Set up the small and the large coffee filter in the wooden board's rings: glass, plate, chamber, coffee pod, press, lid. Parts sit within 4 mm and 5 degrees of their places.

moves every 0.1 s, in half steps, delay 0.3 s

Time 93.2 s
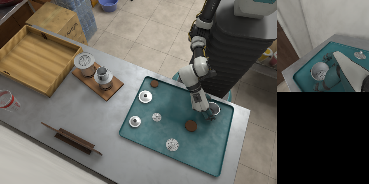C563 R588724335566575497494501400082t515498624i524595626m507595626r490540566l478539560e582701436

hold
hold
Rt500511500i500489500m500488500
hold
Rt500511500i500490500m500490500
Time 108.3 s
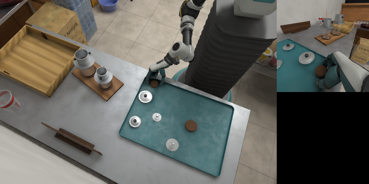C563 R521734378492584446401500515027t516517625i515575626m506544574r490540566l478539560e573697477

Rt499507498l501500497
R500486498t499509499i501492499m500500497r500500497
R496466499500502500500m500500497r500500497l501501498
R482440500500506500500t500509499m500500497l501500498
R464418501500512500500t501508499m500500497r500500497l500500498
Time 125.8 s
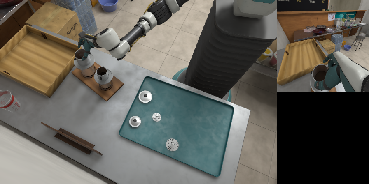C563 R428691397444580478463500593047t515504625i514589625m506543573r490540563l479539559e525665437

R506494501t500504500i500494500r500500502
R522482498500496500500t500510500i500488500r500500502
R541470492500492500500t500510500i500488500
R567472478502482502500t500510500i500488500
R588484462502474502500t500509500i500489500
R596498450502468500500t500509500i500494500
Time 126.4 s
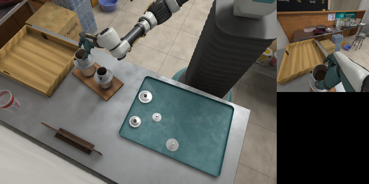C563 R431689396444580477461500592036t515511625i514580625m506543574r490540566l479539559e525666441

R595506446500466500500t501502499i501495499
R594514442500466500500t502517496i503480495m500500498r500500498l500500499
R592518441502466500500t501504499i501495499m500501500r499500500l500499500
R592520441502466500500t501519495i502483495m500500499r500500498l500500499
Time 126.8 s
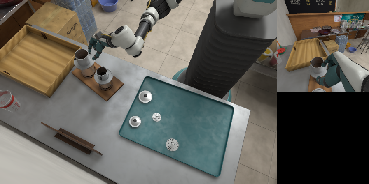C563 R448687388449580468445498584020t515522625i515570626m506543574r490540566l479539559e526669451

R592522439500466500500t499495502i499510503m500500502r500500501l500500501
R588524441500466500500m500500501
R588526441500466502500i498513503
R588528441500466502500
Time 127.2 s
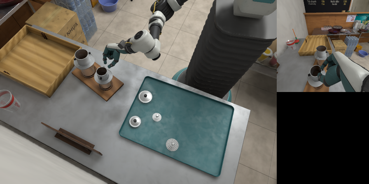C563 R467692376457580458427497568000t516536621i517554622m506543573r490540565l478539559e534679451

R588530439500466502500
R586530440500466502500
R586532440500466502500
R584534440500466500500
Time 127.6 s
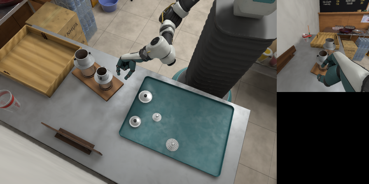C563 R485698363468580449413496549015t515526625i515568626m506544574r490540566l478539560e547690447

R584536442500468500500
R582540443498468502500
R579544445498468502500
R568546452500472500500
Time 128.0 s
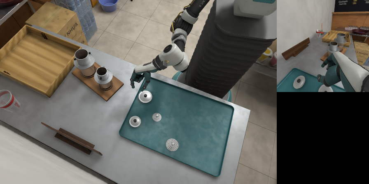C563 R502705351480580444404495527015t515525625i515568626m506544574r490540566l478539560e563697442

R557544460500478500500
R541542471498484500500
R525538485498490500500
R511522494
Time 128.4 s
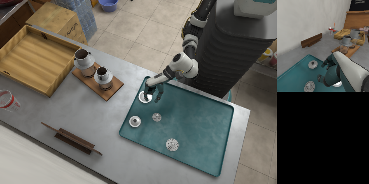C563 R517714340491580441400494507015t515525625i515568626m506544574r490540566l478539560e576701438

R504506499
hold
R502496502
hold
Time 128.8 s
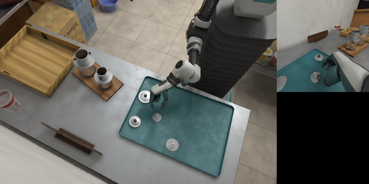C563 R522721337494580440400494501015t515525625i515568626m506544574r490540566l478539560e579701439

R503502493
R502512481
R503522473502500500500
R505528473
R503530477
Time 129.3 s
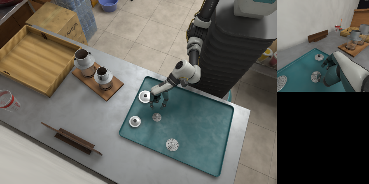C563 R522723335494580440400494501015t515525625i515568626m506544574r490540566l478539560e579701437

R503524485
R503514493
R502504500
hold
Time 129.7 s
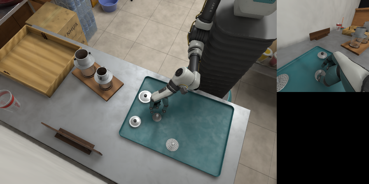C563 R522729330495580441400494501015t515525625i515568626m506544574r490540566l478539560e580700433

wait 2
Rt500506500i501494500
hold
Rt500506500i501494500
Rt500505500i500494500
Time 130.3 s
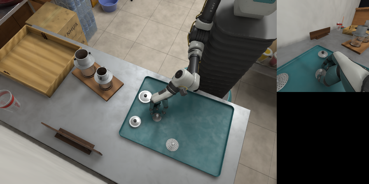C563 R522730330495580441400494501015t515526625i515568626m506544574r490540566l478539560e580700433

Rt500505500i500494500
Rt499505500i500494500
Rt500504498i501495498
Rt501509497i502490496m500500498r500500498l501500498
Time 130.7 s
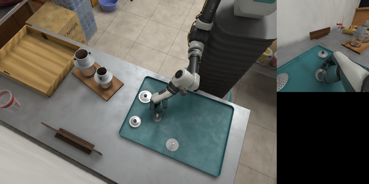C563 R522730330495580441400494501003t515533625i516560626m506544574r490540566l478539560e580700433

Rt502514495i503486494m500500497r500500497
Rt501515495i502486495m500500497r500500497l501500497
R502494502t502515495m500500497r500500497
R499476504500502500500m500500497r500500497l501500497
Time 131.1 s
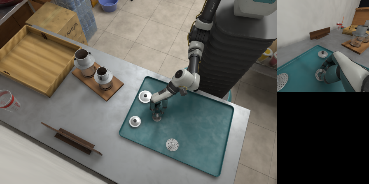C563 R522730330495580441400494501002t515534624i516558625m506544573r490540565l479539559e580700433

R492456510500504500500m500500497r500500497
R474434524500512500500m500500497r500500497l500500498
R459424539500518500500m500500497r500501497l500500498
R447420551500524500500
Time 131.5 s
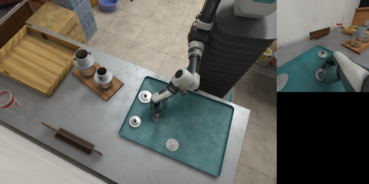C563 R522727331494580441400494502001t515534624i516558626m506544569r490540561l479539555e580700433

R442426557500526500500m500500497r500501498l500501498
R439432559500528502500
R435436562500530502500
R433440562500530500500m500501498r499501499l500501499
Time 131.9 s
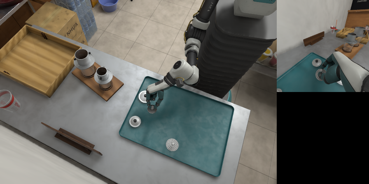C563 R511711340485580442402495518001t515534624i516558626m507544566r490541558l479539553e571699435

R433442562500532500500
R431444563500532500500
R431444565500532502500r500502499l500501499
R430448565502532502500
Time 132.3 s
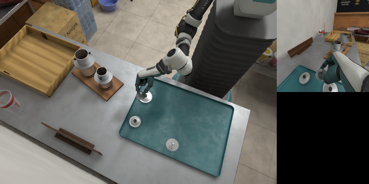C563 R497699353473580446408495538002t515534624i516558626m507545563r490542557l478541551e557694439

R430452565502532500500
R428456566500532500500
R428462566500532500500
R433472562500530500500
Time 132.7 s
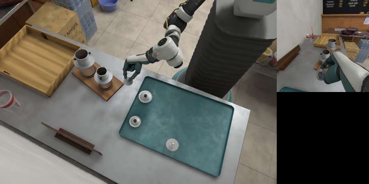C563 R481689366462580454418494558002t515534624i516558626m507545563r490543556l478542551e542686444

R442484555500528500500
R459504539500520502500
R476518523502512502500
R490516512502506500500
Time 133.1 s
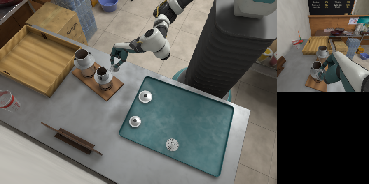C563 R468684378454580461431495572002t515535624i516558626m507545563r490543556l478542550e530675450

hold
hold
hold
R489498488
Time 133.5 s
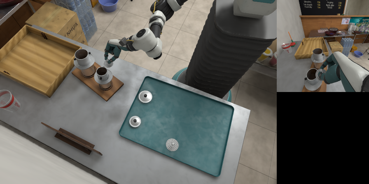C563 R463687383451580466437494577002t515535624i516558626m507545563r490543556l478542550e530674451

R475498477
R467504468498500498500
R467508468
R475514477
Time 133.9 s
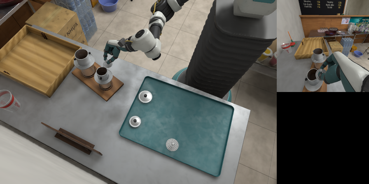C563 R459687380451580466437494577002t515535624i516558626m507545563r490543556l478542550e531675448

R487516486500500500500
R495512497
R502510500
R502510502
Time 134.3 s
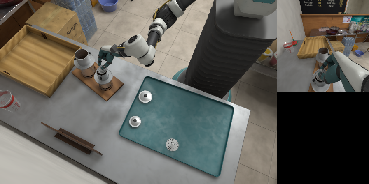C563 R455691375452580465437495577002t515535624i516558626m507545563r490543556l478542550e533676439

R502514502
R502516502
R502516502
R502516502
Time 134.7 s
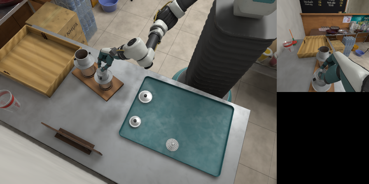C563 R454694375452580465437495577002t515535624i516558626m507545563r490543556l478542550e534677439

R502514502
R504508501
hold
hold
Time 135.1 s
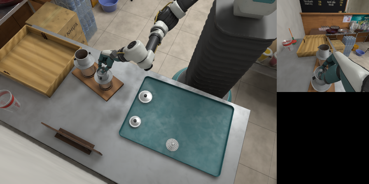C563 R454698375452580465437495577002t515535624i516558626m507545563r490543556l478542550e535679439

hold
Rt501507498i501493498
Rt500499500i500499500
Rt500498500i500502500
Rt500496500i499504500
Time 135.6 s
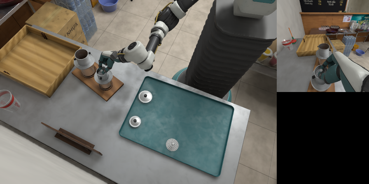C563 R455698375452580465437495577003t515534624i516558626m507545563r490543556l478542550e536679439

hold
Rt500499500m500500501r500499501l500500501
Rm500499505r500498504l500498504
Rm500499504r500499503l501497504
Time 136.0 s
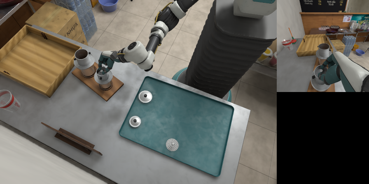C563 R455698375452580465437495577008t515530624i515562626m507545563r490543556l478542550e536679439

Rm500499507r500498506l500499504
Ri500500499r500499504l501500502
Rm499501504r500500504l501500502
Rm499500502r500500502
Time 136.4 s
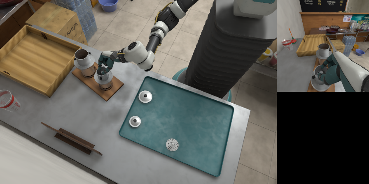C563 R455698375452580465437495577008t515530624i515563626m507544568r490541560l478539555e536679439

Rm500500502r500500502l500500502
R502494502m500500502r500500502l500500502
R502480502m500500502r500500502
R504462499l500500502
R513454491500496500500
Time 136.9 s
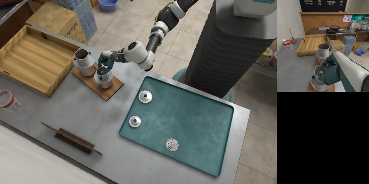C563 R455698375452580465437495577008t515531624i515563625m506544572r490541564l479539557e536679439

R526456478500490500500
R549472460500482500500
R570488443498476502500
R580504433498472502500
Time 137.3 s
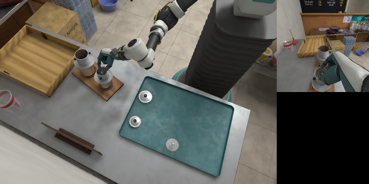C563 R456692374452580465435495576008t515531624i515563625m506544574r490541566l478539560e534677439

R580514431498472502500
R578520431498470500500
R580524433498470500500
R580526433498470502500
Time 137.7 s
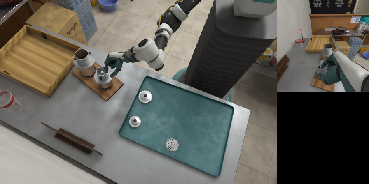C563 R470691362458580457424495564008t515531624i515563625m506544574r490541566l478539560e543684434

R579528435498472502500
R577530436498472500500
R576530434498472500500
R576532434498472500500
